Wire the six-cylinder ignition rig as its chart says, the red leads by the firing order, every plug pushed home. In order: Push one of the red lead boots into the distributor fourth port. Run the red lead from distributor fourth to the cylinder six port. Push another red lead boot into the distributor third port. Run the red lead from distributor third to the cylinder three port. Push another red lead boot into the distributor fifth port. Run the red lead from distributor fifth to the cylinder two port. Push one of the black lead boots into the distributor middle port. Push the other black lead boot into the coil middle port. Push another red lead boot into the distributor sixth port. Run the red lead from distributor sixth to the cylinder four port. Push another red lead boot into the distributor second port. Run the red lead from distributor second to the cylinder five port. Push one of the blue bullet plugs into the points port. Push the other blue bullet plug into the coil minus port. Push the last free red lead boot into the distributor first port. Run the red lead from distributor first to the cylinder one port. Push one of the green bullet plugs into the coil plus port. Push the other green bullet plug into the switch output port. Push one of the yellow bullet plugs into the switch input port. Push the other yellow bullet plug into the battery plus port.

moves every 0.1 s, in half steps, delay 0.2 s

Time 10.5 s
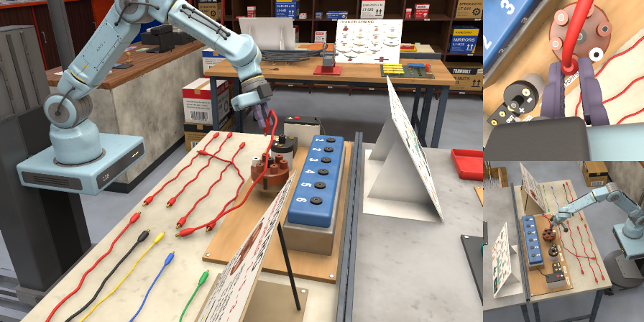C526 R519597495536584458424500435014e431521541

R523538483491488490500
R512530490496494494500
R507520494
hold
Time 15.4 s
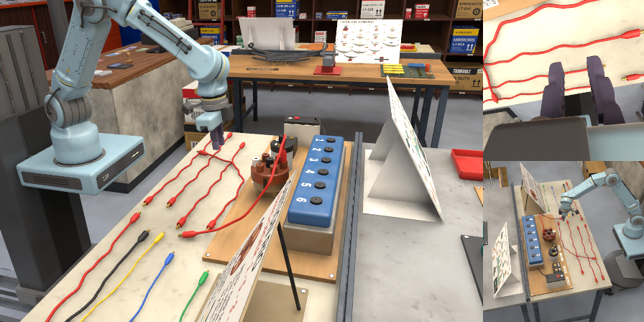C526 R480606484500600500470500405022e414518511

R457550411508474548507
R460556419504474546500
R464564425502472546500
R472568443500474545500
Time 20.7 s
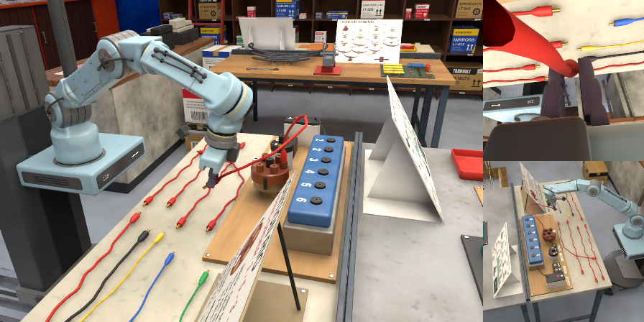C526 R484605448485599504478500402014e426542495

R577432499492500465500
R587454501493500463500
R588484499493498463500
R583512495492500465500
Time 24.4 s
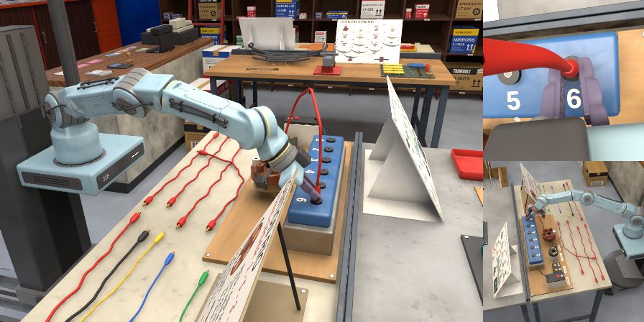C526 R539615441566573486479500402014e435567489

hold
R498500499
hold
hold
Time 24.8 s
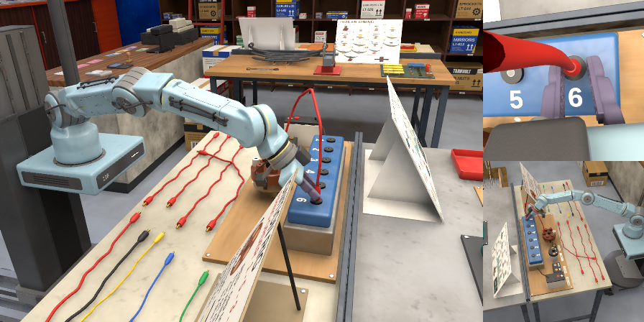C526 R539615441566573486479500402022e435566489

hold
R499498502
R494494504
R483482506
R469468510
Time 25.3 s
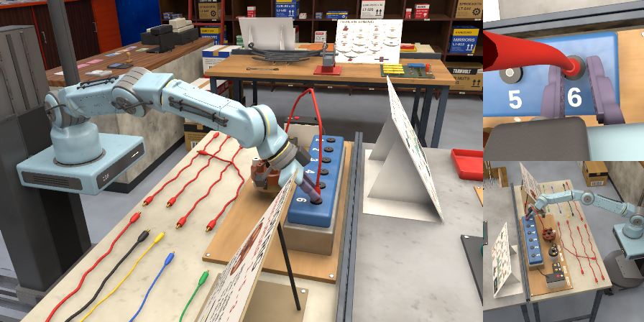C526 R538614441566573486479500402022e434565489

R450448513
R437434515500496504500
R432430515503488514500
R433436518504480523500
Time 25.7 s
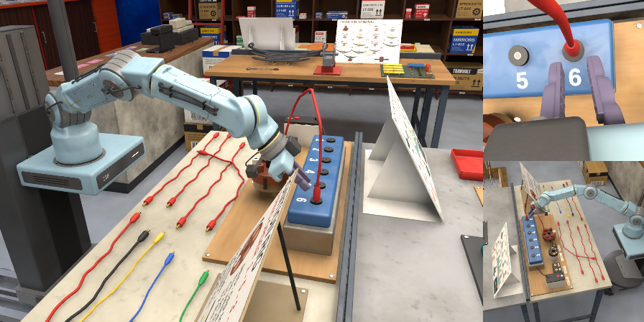C526 R530606443566574486479500402022e424548488

R441444516504474529500
R448450514502470535500
R447464516500466539500
R438474522499462542500
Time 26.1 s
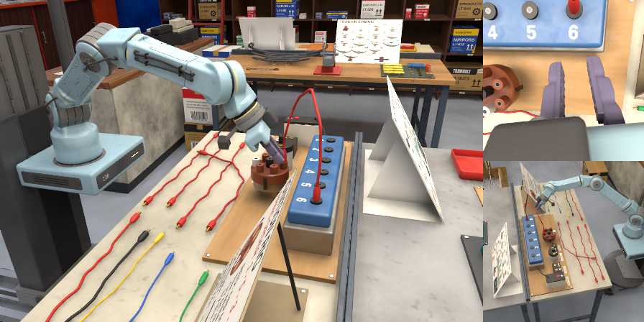C526 R517593446556583495492500400022e418540489

R432494521495462543500
R431516525493462542500
R431534523490462543500e498486512
R437546521486462542500e499486515
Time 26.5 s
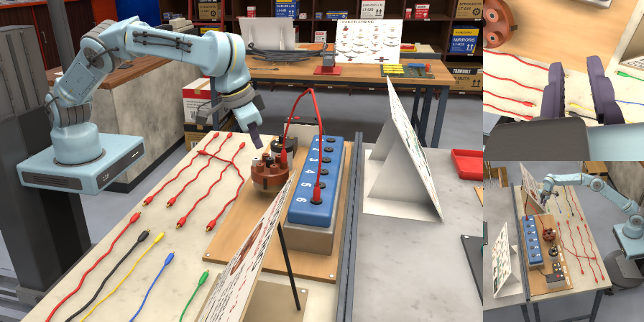C526 R502588451526597505523499403022e420537493

R441556520483460540500
R446558518480460537500
R449560515478462536500
R450560513476462536506
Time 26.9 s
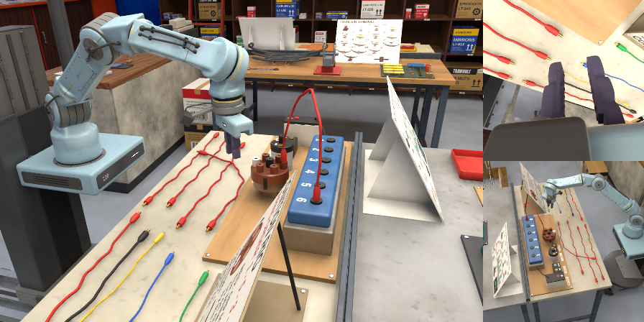C526 R489598456495600497550499414022e420533497

R455560511473462532500
R460564509469462531509
R470566506469462527500
R474570505465460525500
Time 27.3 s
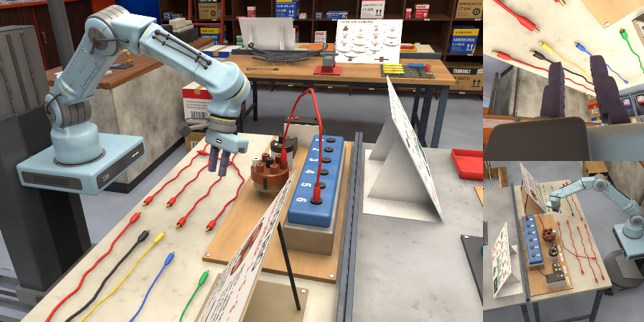C526 R478612458475593473573500431030e423531503

R480568501464462523500
R489568500465464519500e543526529
R494566498469470514500
R499560497478478509500
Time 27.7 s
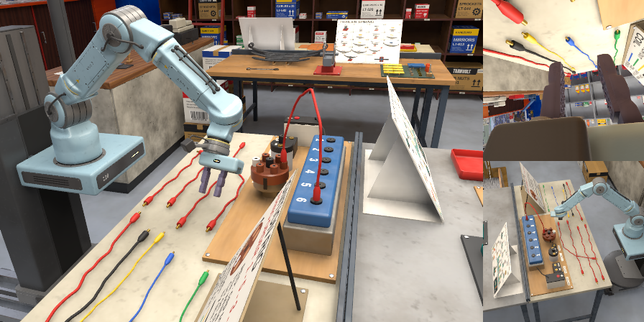C526 R473627459472577443590500456031e431534510

R502546501488486504500
R502530501
R498514499497500501500
R500506500
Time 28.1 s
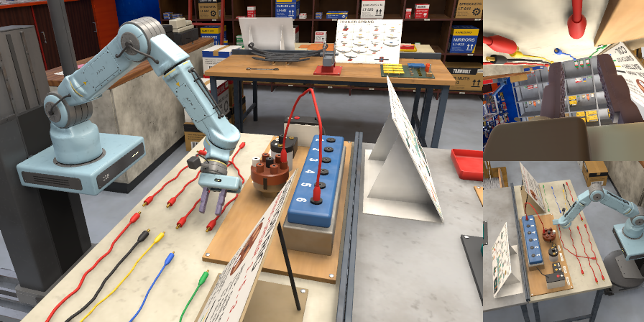C526 R472638459477567429595500469031e437540513

hold
R500500500
R500500500501500498489
R503502497
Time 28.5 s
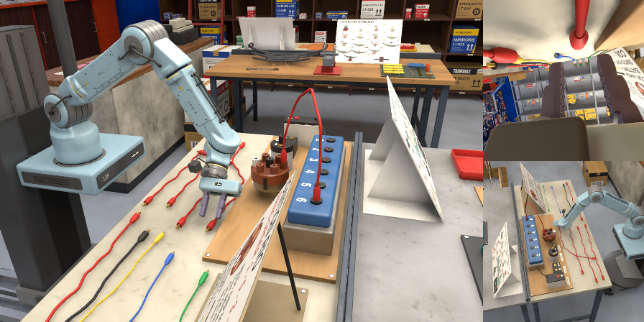C526 R472640459476566429595500469031e438540513

R508506497503502499500
R508516497504502500500
R506524496
R503524497
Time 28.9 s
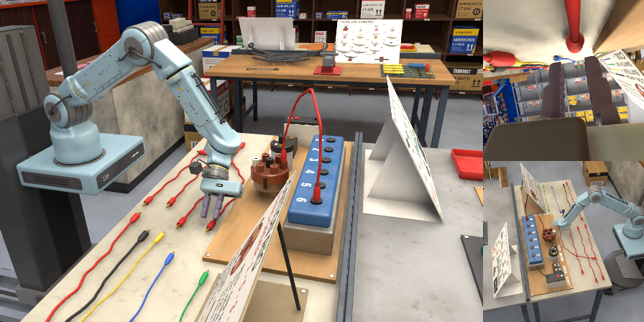C526 R473641458476567430595500468020e438542512

R502518501
R500506500
R500502500
hold
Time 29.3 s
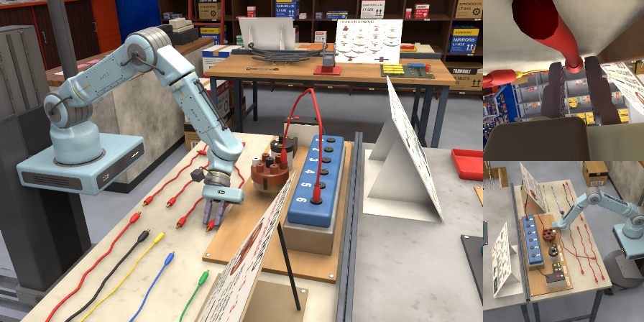C526 R474645458476568430595500468020e439545511

R500500500500500500480
hold
hold
hold
hold
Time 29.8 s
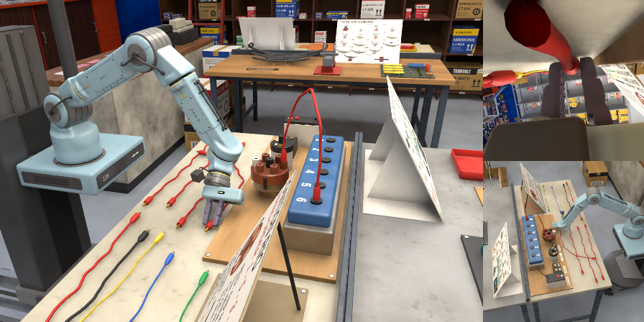C526 R474645458476568430595500468014e440545511

hold
R500490500503502499500
R499478502505504498500
R500458506515512495500
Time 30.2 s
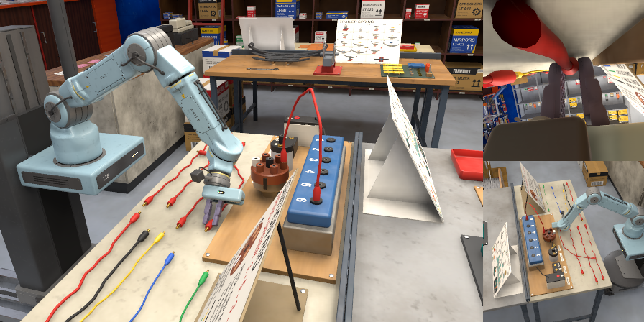C526 R474645458476568430595500468014e439544511

R503442516525518490500
R504428534534526485500
R507428550537530480500e444450479
R513428563541534477500e444454479
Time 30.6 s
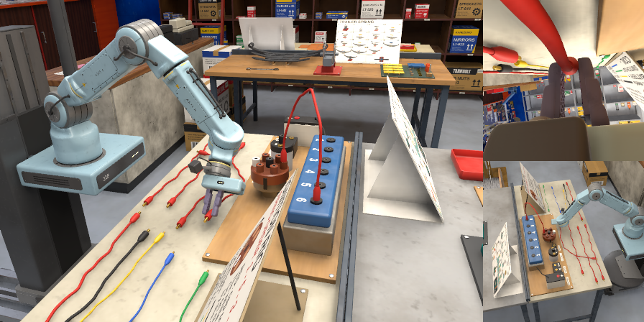C526 R474635460474578443591500458014e431535508

R515432568540534474500e447458487
R518428571538534472500e445458492
R517430568537532469500e445460494
R525434565534532466500e449464494
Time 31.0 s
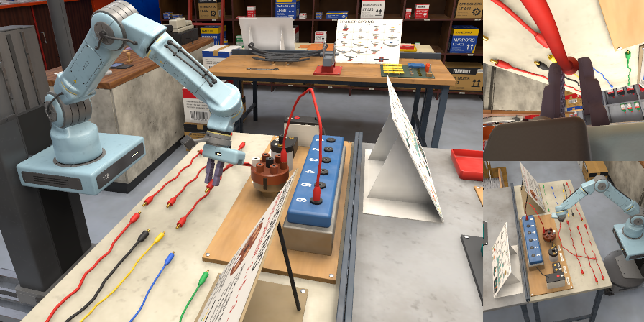C526 R477619474480594474578499437014e419525506

R536438563532534465500
R556448555530534464500
R576458543527532461500
R589468536524532458500
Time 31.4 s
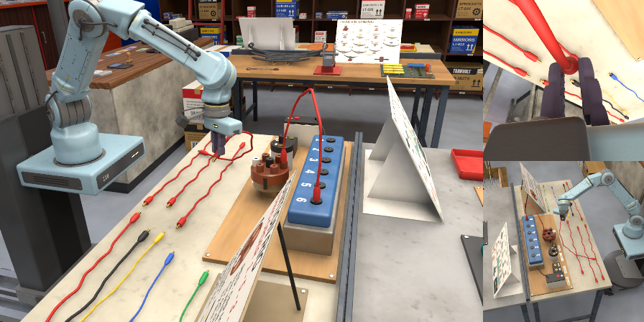C526 R482606486498600498562500422014e411520505

R595474532523534457500
R593488525519534456500
R589502519517534455500
R576520514514530456500
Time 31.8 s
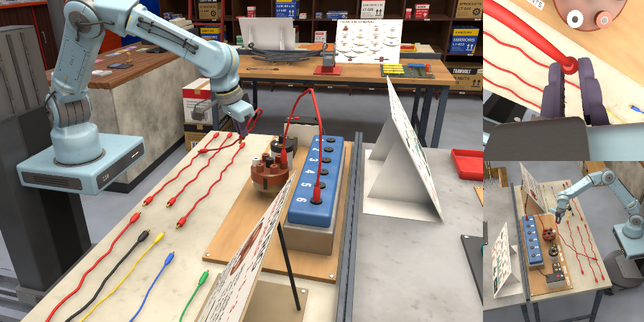C526 R503598496533593513538500408014e411521503

R567534510510528461500
R547540505506520472500
R532540506502512484500
R518532503501506492500
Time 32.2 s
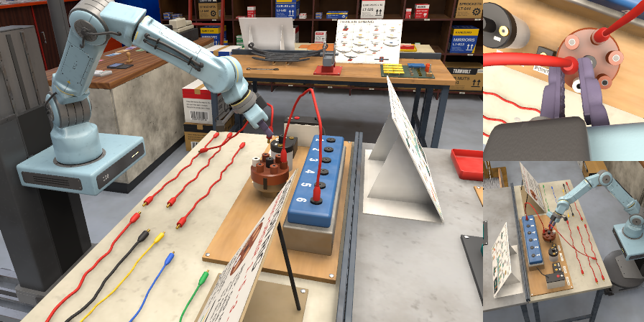C526 R517601498559580511519500402014e414525501

R510520502
hold
R502504501
hold
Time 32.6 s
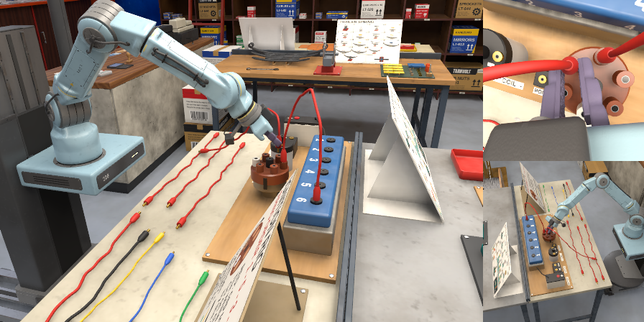C526 R522608498566575509514500401014e418529500

hold
hold
R499502502501500496500
R499506502502500494500
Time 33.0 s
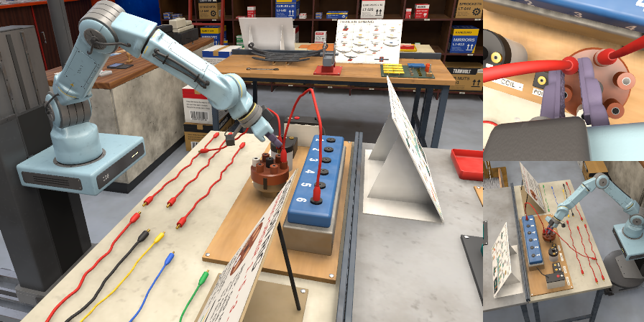C526 R522608498566575509514500401014e418529500

R498514499501500496500
R500518500
R500522500
R500528500500500500500
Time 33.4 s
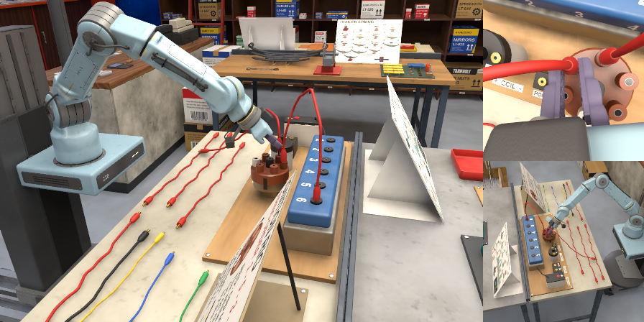C526 R522610499568573510514500401014e418530498

R500532500
R500534500
R500532500
R500522500
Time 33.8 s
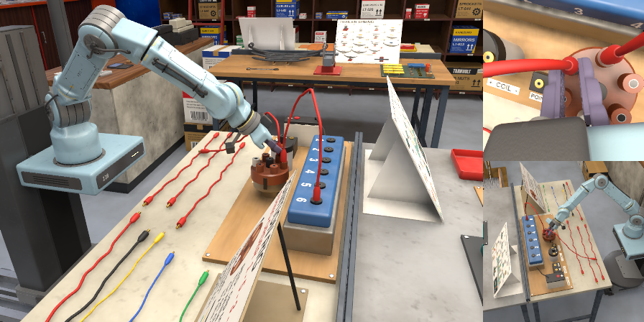C526 R522614499569572509514499401014e419532497

R500508500
R499496502
R497492501
hold
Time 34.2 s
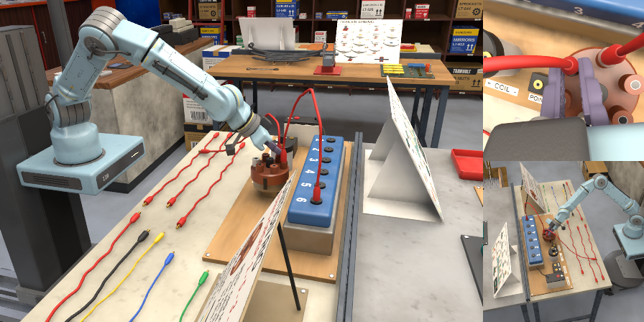C526 R522614499569572509514500401014e419532497

hold
R497492501500500500510
R497492501500500500508
hold
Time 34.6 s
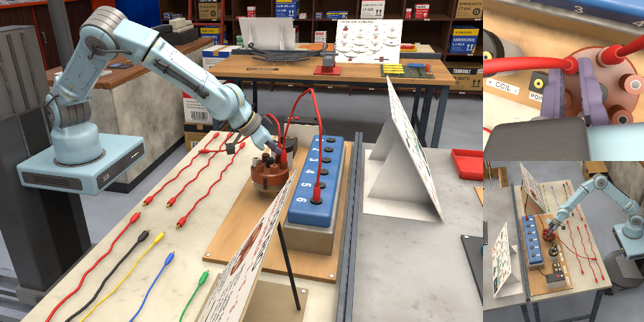C526 R522614499568573509514500401014e419532497

hold
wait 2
R497500501
R495496502
R483484500
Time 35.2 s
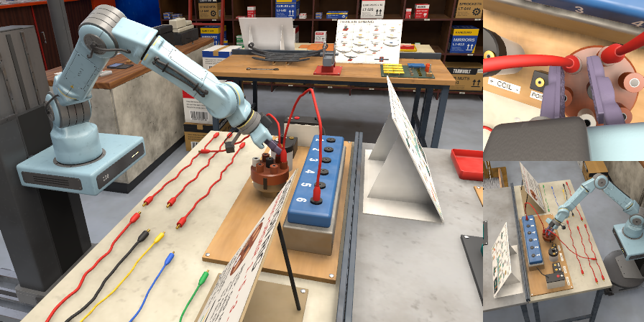C526 R522613499568573509514500401022e418531497

R470472499
R455454496498504506500
R442446500499506515500
R434454516499512525500
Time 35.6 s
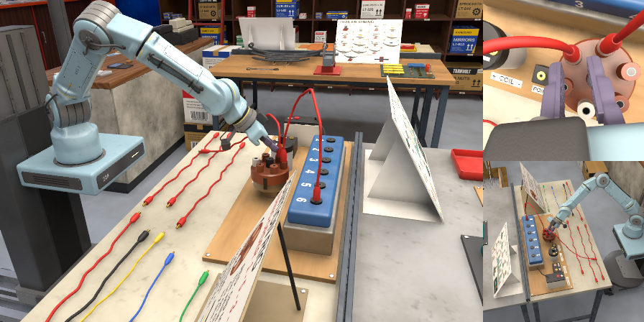C526 R517608499567573509513500401022e412525499

R433468537498516533500
R438490568499520538500
R440510586499522542500
R444522598503522544500
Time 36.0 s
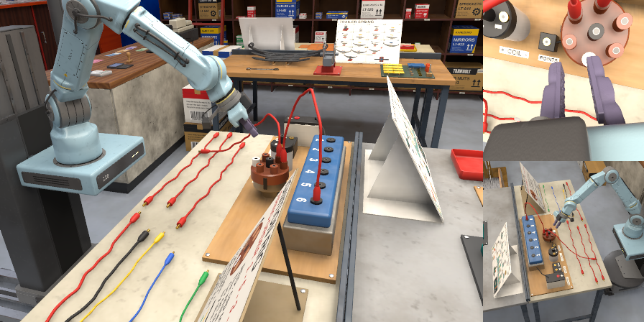C526 R503599504552585502503500400022e408511517

R445526601503520544500
R444532603505520544500e523498558
R445536605507522543500
R444538603509522544500
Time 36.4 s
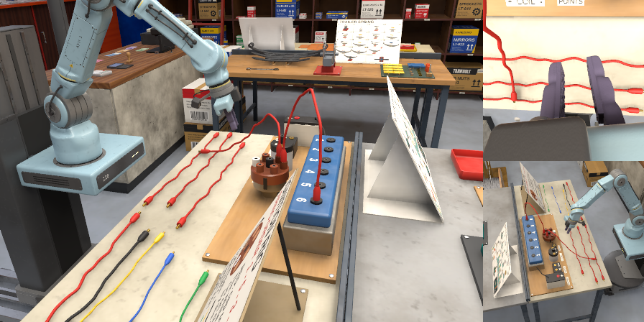C526 R492603522526596497489500401022e411508532

R446538604510520542504
R449540602512520541500
R448542604514522542507
R451550597515520540500
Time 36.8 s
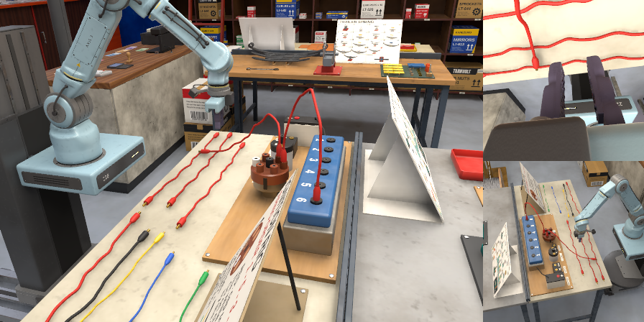C526 R478612548491600503471500404025e419511542

R453560591517520541500
R465566570519520539500
R475568550519520535500
R486562527515514527500
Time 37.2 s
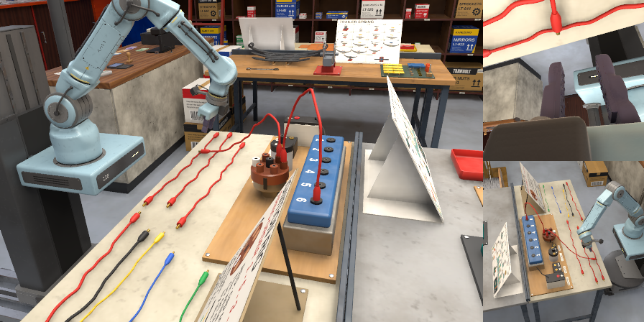C526 R469622566467593515458500409029e428517545

R492556514512510519500
R499540504507506509500
R500522500
R500510500
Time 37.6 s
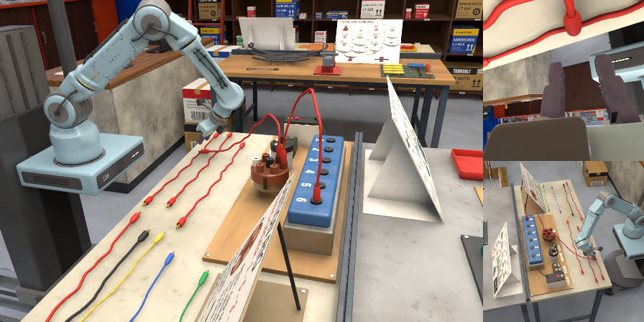C526 R465636573450581531447500415029e441532541

hold
hold
hold
R500508494499500502493
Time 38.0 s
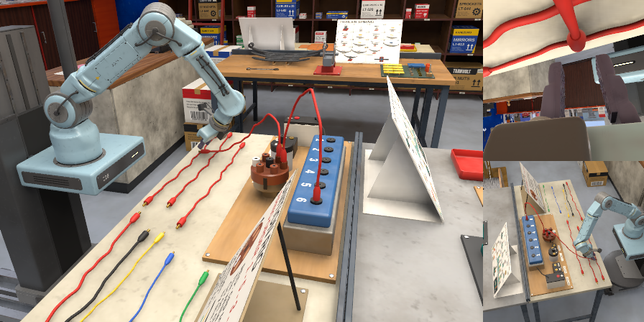C526 R465638573450581531447500415029e441533541

R498518489501500503500
R500522489
R503520493502502501500
R503516497
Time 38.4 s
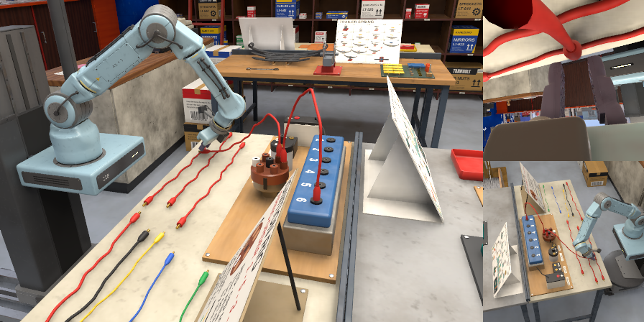C526 R465641571449580532447500415022e443535540

R501510498
R500504500
hold
R500500500500500500477
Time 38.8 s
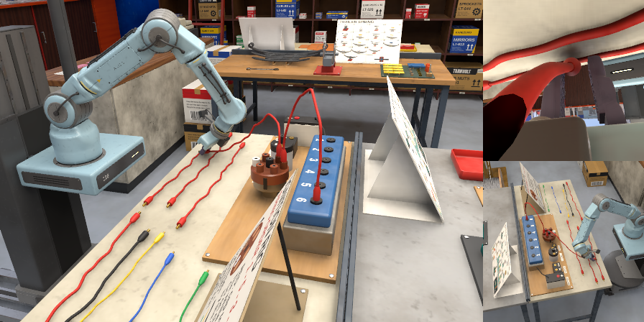C526 R465644571449580533446500416022e444537539

hold
hold
hold
hold
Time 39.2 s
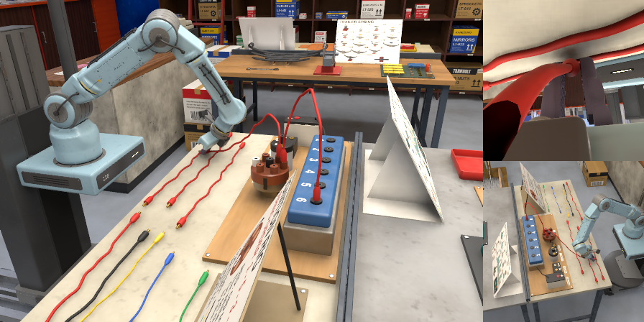C526 R465644571449580533446500416015e444537539

hold
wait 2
R502490501498500499500
R503474499495502496500
R510452491492504486500
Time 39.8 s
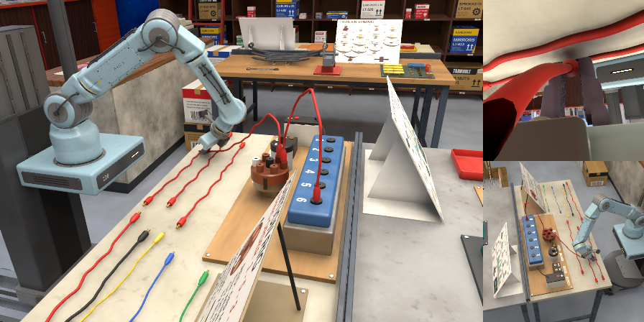C526 R465643571450580532446500416014e444536540

R520432480487508478500
R538420461479512471500
R555418446474514467500
R568418434471514463500
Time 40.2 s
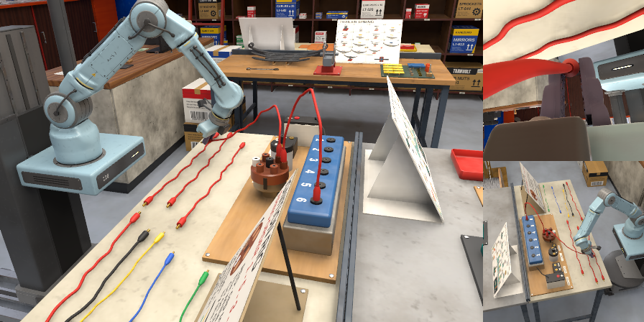C526 R470629566465590526441500419014e433523542

R572422429471514463500
R572420427468514465500
R572420427468514465500
R574426429468514466500
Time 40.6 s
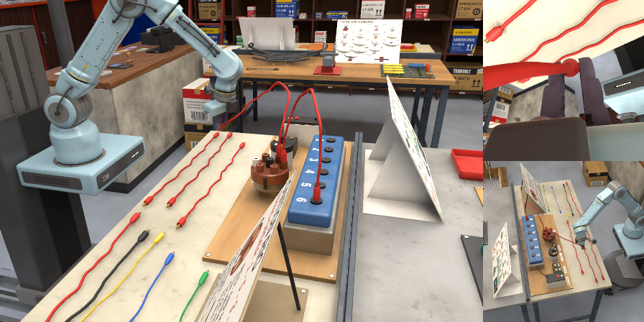C526 R485612550492599507433500426014e422513547

R581432428466516466500
R592452432465516468500
R602476440464514470500e540530524
R614492442463514469500
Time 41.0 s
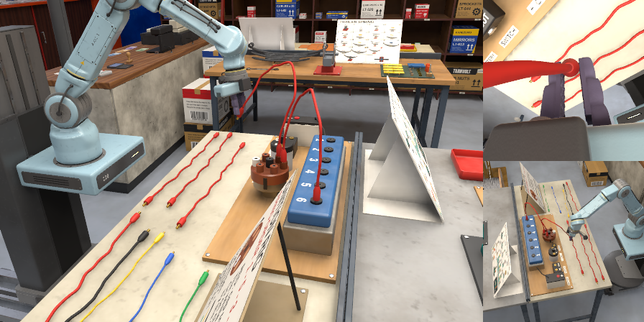C526 R500598537514598485426500433014e420511550

R617500444462514471500
R612506446465514474500
R607512444468512477500
R589518440477508483500
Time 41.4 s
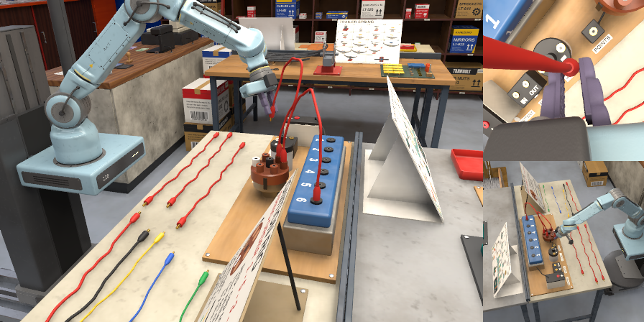C526 R528596523532583454418500442014e435524558

R569524436486504491500
R557526429493502495500
R550530429
R543532431
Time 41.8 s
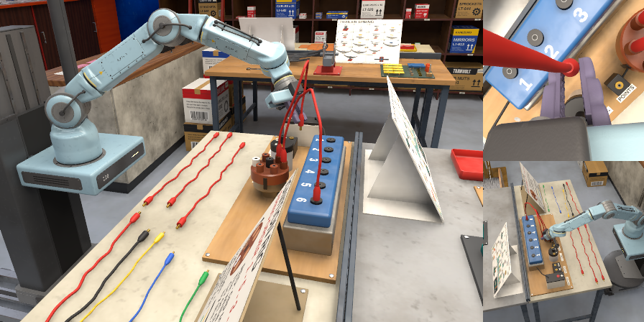C526 R544600509536574443416500446014e448541554

R539532436
R532530448
R526526460
R516518474
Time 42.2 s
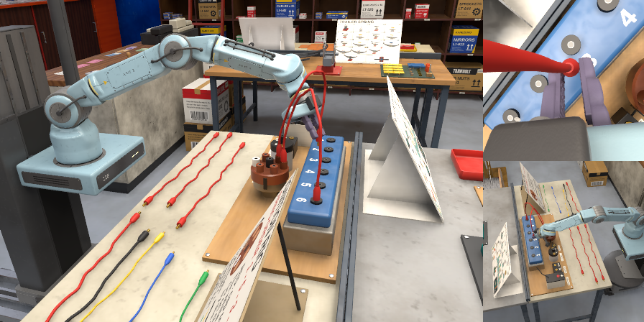C526 R553607495536574443416500446014e455557543

R508512486
R504504495
hold
hold
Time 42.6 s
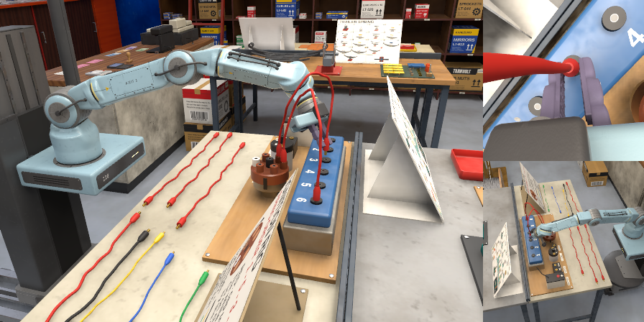C526 R555609491537574443416500446014e457564540

hold
hold
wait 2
R501506498
R501512498
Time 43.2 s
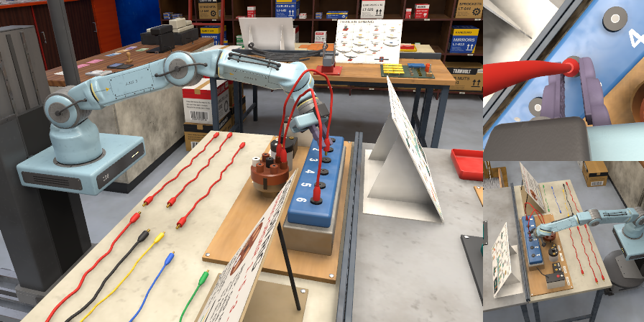C526 R555609491537574443416500446014e457564540

R503512499
R502510501
R500514500
R500520500
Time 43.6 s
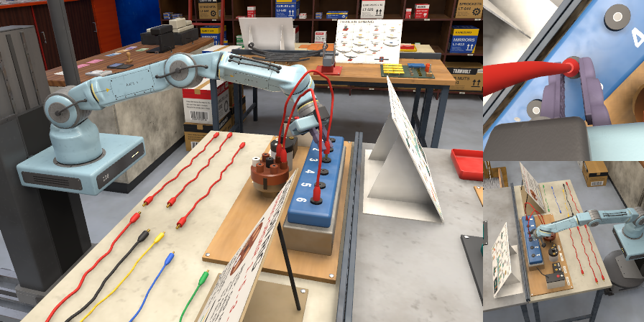C526 R555611491537574443416500446014e458565539

R500524500
R500530500
R500532500
R500538500
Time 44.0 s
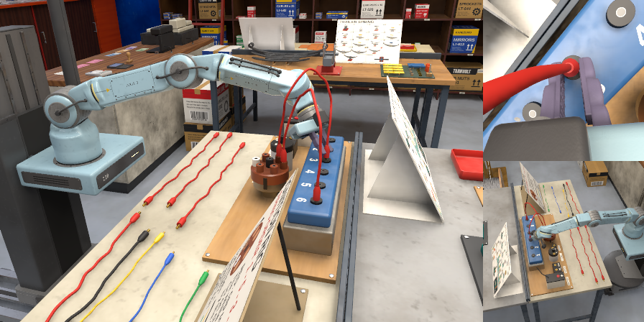C526 R555614491537573443416500446014e458566540

R500530500
R500522500
R500508500
R500496500
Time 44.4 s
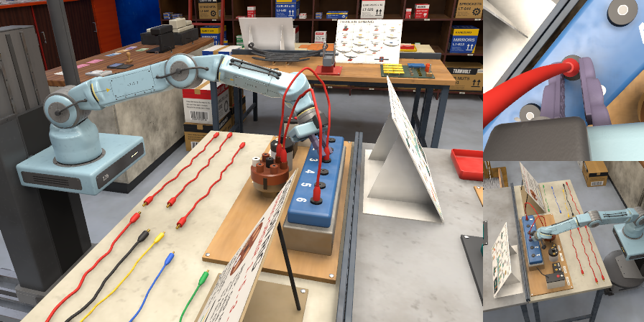C526 R555616491537573442416500446014e458566540

R500494500
hold
hold
hold
